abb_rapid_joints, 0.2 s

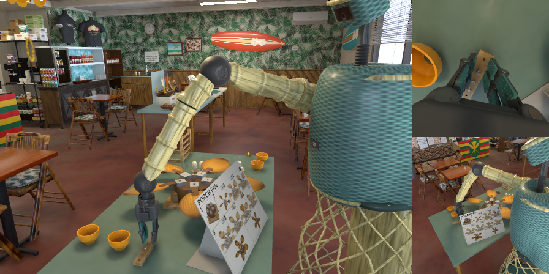R joints 112 -13 3 79 3 -31 115, 833 -49 801, 0 0 -100, -97 25 0, 26. Torso joints 723. Base. Camera 752 984 1491, -14 -95 -27, -99 15 -2
MoveAbsJ [111.5,-13.0,3.2,79.4,3.3,-31.4,114.7], vmax, fine, tool0;
g_MoveTo 25.5;
Set_torso [723.2];
Set_base [0.0,0.0,0.0];

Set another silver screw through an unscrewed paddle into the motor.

MoveAbsJ [110.9,-13.1,3.0,79.1,3.4,-31.1,114.7], vmax, fine, tool0;
